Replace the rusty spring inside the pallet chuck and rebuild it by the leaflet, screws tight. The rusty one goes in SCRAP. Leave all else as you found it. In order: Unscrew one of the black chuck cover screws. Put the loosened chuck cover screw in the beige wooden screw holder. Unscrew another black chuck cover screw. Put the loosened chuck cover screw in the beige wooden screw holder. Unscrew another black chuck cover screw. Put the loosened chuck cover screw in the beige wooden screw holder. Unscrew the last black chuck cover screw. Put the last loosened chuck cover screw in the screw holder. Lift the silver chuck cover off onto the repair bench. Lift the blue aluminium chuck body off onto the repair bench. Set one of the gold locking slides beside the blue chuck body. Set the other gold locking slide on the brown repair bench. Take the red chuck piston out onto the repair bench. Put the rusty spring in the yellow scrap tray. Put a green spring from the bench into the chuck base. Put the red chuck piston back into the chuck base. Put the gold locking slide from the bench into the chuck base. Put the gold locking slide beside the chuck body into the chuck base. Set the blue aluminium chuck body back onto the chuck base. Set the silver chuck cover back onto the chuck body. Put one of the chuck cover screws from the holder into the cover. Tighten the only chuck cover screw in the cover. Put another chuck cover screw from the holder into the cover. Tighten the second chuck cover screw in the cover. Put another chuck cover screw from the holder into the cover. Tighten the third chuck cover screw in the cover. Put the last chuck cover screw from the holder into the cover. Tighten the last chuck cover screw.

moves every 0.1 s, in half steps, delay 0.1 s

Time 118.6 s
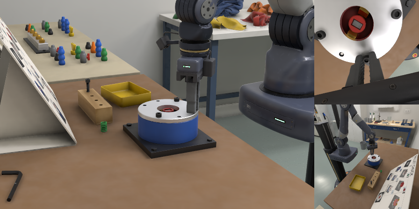C519 R523597524501600500534500594012e565473557

R499500502499390502500
R499500502501390503500
R499500502502390501500
R499502502500392500500
R499502502500390500500
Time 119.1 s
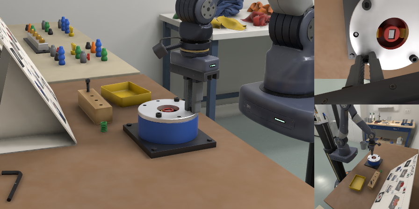C519 R523597524500600500428500570012e565473557

R500502500502392501500
R500502500501390503500
R500502500499390502500
R500502500500390500500
R500502500500392500500
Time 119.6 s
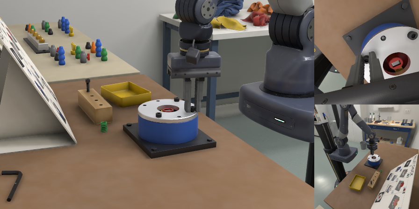C519 R522597524500600500402500483012e565473557

R500502500500390500500
R500502500500392500500
R500502500499392502500
R502502501499390502500
R502502501500390500500
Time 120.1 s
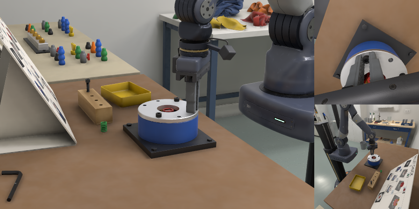C519 R522597524500600500475500403012e565473557

R501502503500406500510
R501502503500482500507
R499502502500566500500
R500500500500602500500
R500498500500610500500
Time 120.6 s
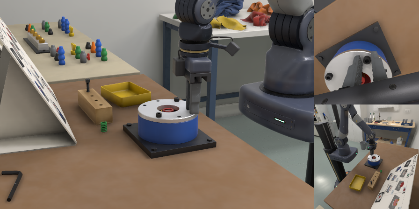C519 R522597524500600500510500401019e564473557

R502498501500608500500
R501500503498608499500
R499500502498610499500
R499498502500608500500
R502500501500608500500
